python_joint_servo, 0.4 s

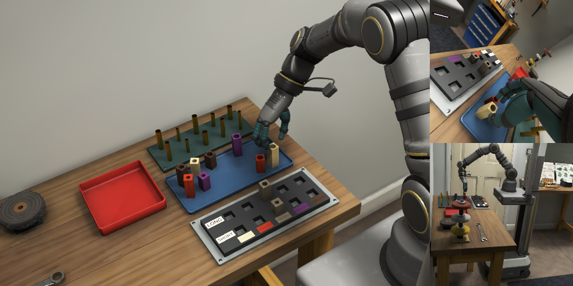R joints 12 34 2 95 38 66 -125, 469 25 898, 0 0 -100, -7 100 0, 31, tips 13 17 104, 20 60 105, 5 61 105. Torso joints 540. Base. Camera -247 513 1673, 67 -33 -67, -50 -86 -8
arm.servo_j([0.210, 0.597, 0.033, 1.665, 0.667, 1.155, -2.183])
arm.gripper.move(0.031)
arm.move_thumb(0.013, 0.017, 0.104)
arm.move_index(0.020, 0.060, 0.105)
arm.move_middle(0.005, 0.061, 0.105)
torso.move(0.540)
base.move(0.000, 0.000, 0.000)

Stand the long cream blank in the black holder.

arm.servo_j([0.213, 0.633, 0.039, 1.675, 0.680, 1.112, -2.205])
arm.gripper.move(0.019)
arm.move_thumb(0.013, 0.023, 0.104)
arm.move_index(0.020, 0.055, 0.105)
arm.move_middle(0.005, 0.055, 0.105)
